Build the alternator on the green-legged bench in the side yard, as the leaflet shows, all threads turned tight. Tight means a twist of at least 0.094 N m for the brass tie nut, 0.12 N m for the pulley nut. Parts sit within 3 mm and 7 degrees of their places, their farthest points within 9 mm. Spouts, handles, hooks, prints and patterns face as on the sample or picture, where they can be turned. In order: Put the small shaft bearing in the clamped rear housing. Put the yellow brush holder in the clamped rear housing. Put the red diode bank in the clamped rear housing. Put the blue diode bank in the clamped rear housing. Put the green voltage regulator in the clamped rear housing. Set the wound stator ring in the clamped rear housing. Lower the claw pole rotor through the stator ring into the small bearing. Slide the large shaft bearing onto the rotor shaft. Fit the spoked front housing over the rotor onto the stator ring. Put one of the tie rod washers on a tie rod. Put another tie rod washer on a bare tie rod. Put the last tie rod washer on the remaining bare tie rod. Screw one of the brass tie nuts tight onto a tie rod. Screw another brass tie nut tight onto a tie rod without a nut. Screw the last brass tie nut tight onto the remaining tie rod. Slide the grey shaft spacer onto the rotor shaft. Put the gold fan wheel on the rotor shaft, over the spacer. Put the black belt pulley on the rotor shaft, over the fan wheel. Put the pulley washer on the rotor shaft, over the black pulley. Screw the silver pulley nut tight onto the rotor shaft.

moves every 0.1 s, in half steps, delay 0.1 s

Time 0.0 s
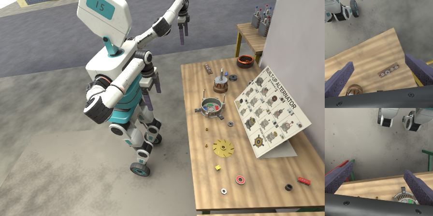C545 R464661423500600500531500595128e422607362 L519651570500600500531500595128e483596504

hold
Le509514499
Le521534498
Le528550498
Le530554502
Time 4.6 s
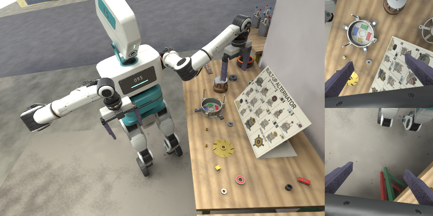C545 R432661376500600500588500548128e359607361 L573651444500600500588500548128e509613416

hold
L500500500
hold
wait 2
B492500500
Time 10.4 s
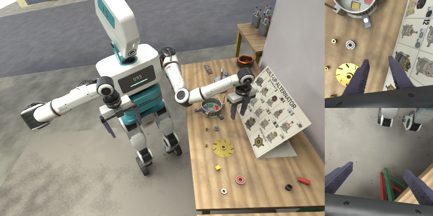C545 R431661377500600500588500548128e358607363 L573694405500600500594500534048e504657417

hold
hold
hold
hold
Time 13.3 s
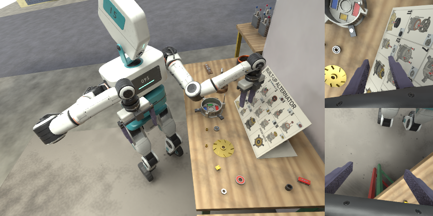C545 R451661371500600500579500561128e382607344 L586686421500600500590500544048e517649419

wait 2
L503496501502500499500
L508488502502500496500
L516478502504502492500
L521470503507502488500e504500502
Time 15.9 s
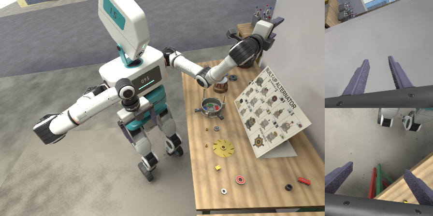C545 R451661371500600500579500561128e382607344 L599581424571502570513401489048e534635426

L441414465540480456500e518490517
L440424461540478456500e518488517
L439434456540478456500e519490518
L439446452542476458500e518492517
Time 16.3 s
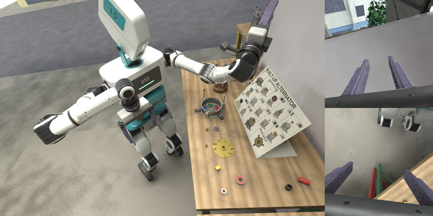C545 R451661371500600500579500561128e382607344 L586562417553458573485410459048e538632429

L442460450541476461500e519496518
L447472446539476462500e518492517
L452482446538476463500e518492519
L457492447538476463500e521492520
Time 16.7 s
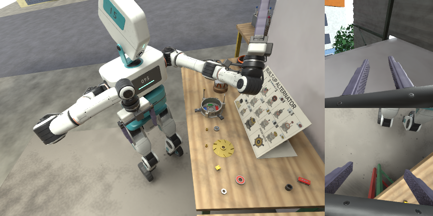C545 R451661371500600500579500561128e382607344 L573553406522424562470435430048e541630432

L464502447537476466500e521492520
L473508448534476468500e514492517
L478512452532476469500e514494517
L482518455532478472500e518494519
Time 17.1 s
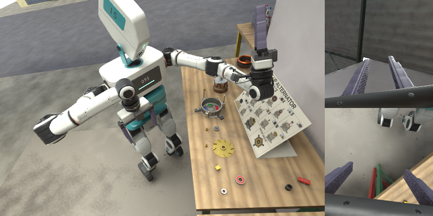C545 R451661371500600500579500561128e382607344 L565552394490409539472465411048e545628436

L489524459529478476500e518496519
L494524463528480477500e516496516
L499524467524482479500e512494514
L502524470521484481500
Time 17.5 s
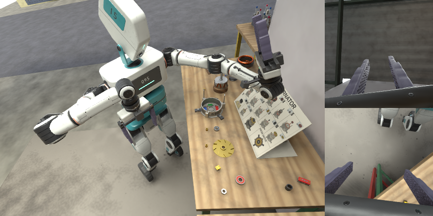C545 R451661371500600500579500561128e382608344 L562557385466407514483491402048e549627440

L503524476519484482500
L506524479519486485500
L506520484516488487500
L506516487512490489500
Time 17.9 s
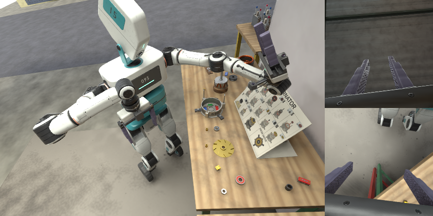C545 R451661371500600500579500561128e382607344 L563563379454412496495508400048e551627443

L504512488509494492500
L504508492506496494500
L501506494503496498500
L500502500502498499500
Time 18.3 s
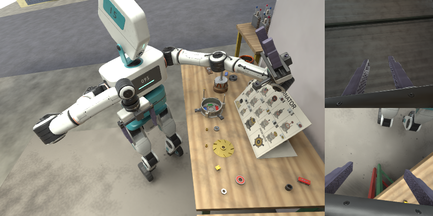C545 R451661371500600500579500561128e382607344 L564565377448415487501515401048e551627443

L501500502
hold
hold
hold
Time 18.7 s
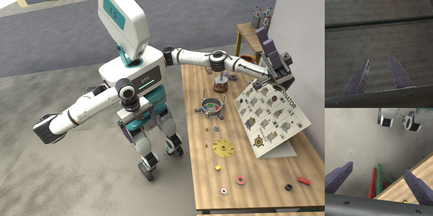C545 R451661371500600500579500561128e382607344 L564566377448416485502516401048e551627444

L497500499
L491504497501498497500
L483508492502496492500
L474514486503494486500
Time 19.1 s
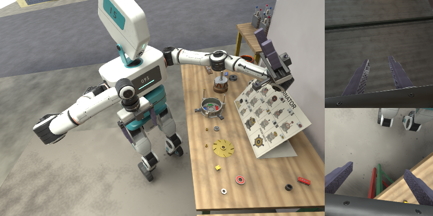C545 R451661371500600500579500561128e382607344 L563566376447417485503516401048e552627445

L462520482504492481500
L451530480503492476500
L444538482504490471500
L435548481503490464500
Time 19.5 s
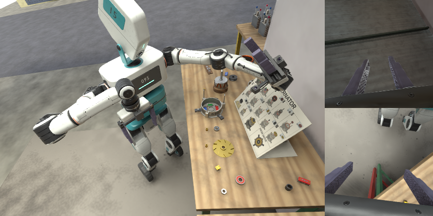C545 R451661371500600500579500561128e382607344 L554572372435426479512517402048e553625446

L430558485499490460500
L423570489499490455500e514488524
L421582497495492450500e516490530
L425594507491494443500e512486525
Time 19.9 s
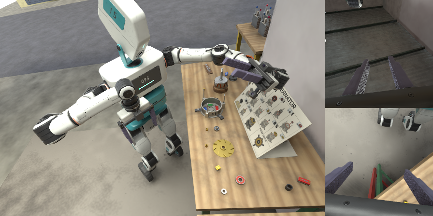C545 R451661371500600500579500561128e382607344 L538586369418450474524511404048e555622451

L429604516486498440500e511486527
L433614526484502436500e512484528
L442624536480508434500e510484529
L456630546476514432500e508486530
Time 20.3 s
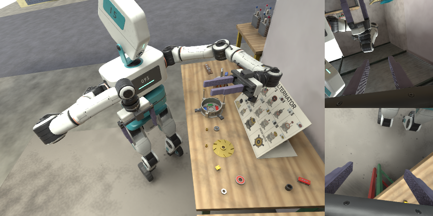C545 R451661371500600500579500561128e382607344 L524606372405483476526492404048e558619457

L471630553470518431500e509486532
L487630559469524432500e508484533
L502628564469530432500e508488530
L516622564467536433500
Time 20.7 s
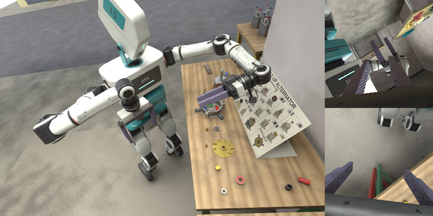C545 R451661371500600500579500561128e382607344 L517635384405529487502463407048e560617465

L532612563467540436500
L546602558470542438500
L556588554473544441500
L561574548473546446500
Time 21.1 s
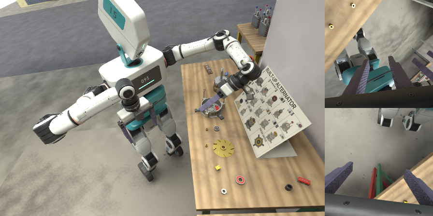C545 R451661371500600500579500561128e382607344 L523660397428569499455452425048e562614472

L566562540475548449500
L566550533479546451500
L563538525483544456500
L559528520486540461500
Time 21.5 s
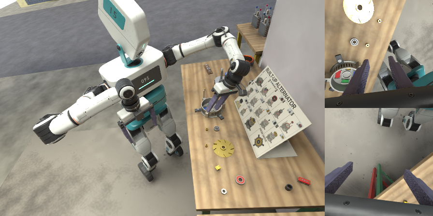C545 R451661371500600500579500561128e382607344 L537674407461592504417466456048e563613479

L555518514488536465500e502502518
L547510509492532470500
L539506508493526476500
L531504506496520479500
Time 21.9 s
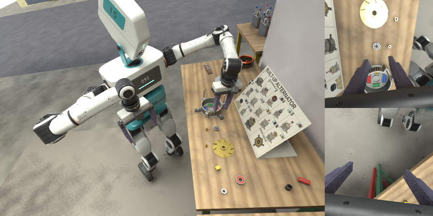C545 R451661371500600500579500561128e382607344 L550678410490599502401490488048e563613483

L521502503497516485500
L514500500499510491500
hold
hold
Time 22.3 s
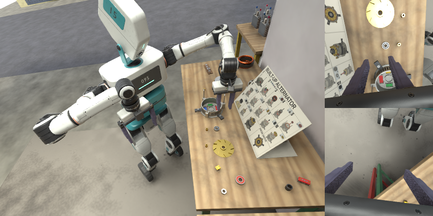C545 R451661371500600500579500561128e382607344 L554679411500600500400500498048e563612485

L500504500500498500500
L497518499500488500500
L492536498500474500500
L486556497498468501500
